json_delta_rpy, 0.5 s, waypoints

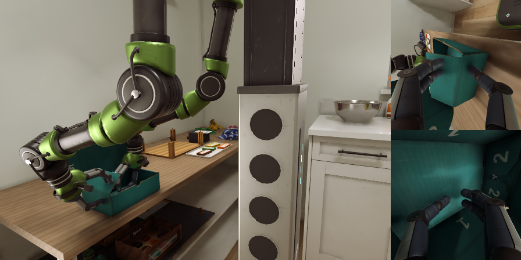R 439 -18 29, 6 59 -80, 8 80 59, 20, tips 0 -19 145, 12 18 146, -12 18 147. L 383 112 85, -6 -87 -50, 4 49 -87, 47, tips 0 32 146, 12 -31 146, -12 -33 147. Base. Camera -219 609 407, 46 -87 -18, -88 -47 -3

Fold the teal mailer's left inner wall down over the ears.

{"right": {"position": {"x": 1.1, "y": -0.6, "z": -0.7}, "rotation": {"roll": -0.4, "pitch": 0.2, "yaw": 0.0}, "grip": 0.38, "thumb": {"thumb_x": 0.0, "thumb_y": -27.0, "thumb_z": 3.2}, "index": {"index_x": 0.0, "index_y": -0.7, "index_z": -0.7}, "middle": {"middle_x": 0.0, "middle_y": 0.4, "middle_z": 0.1}}, "left": {"position": {"x": 0.9, "y": -0.6, "z": -0.4}, "rotation": {"roll": -0.3, "pitch": 0.1, "yaw": -0.2}, "thumb": {"thumb_x": 0.0, "thumb_y": -0.2, "thumb_z": 0.2}, "index": {"index_x": 0.0, "index_y": -0.5, "index_z": 0.2}, "middle": {"middle_x": 0.0, "middle_y": 1.8, "middle_z": -1.0}}, "base": {"forward": 0.4, "left": 0.5, "turn_left": 0.0}}
